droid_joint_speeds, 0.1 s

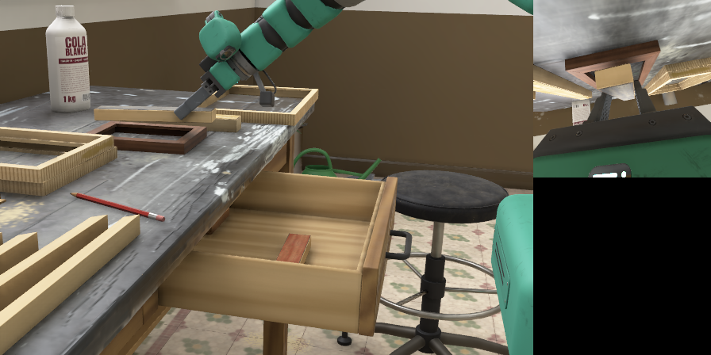R joints -77 21 21 11 34 16 -83, 432 710 212, -10 74 -67, -99 -13 1, 39. Torso joints 223. Camera -686 281 432, 93 23 -28, 24 -97 2

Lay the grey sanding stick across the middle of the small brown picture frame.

[-0.02, 0.05, -0.07, -0.04, 0.08, -0.04, 0.20, 0.73, 0.000]
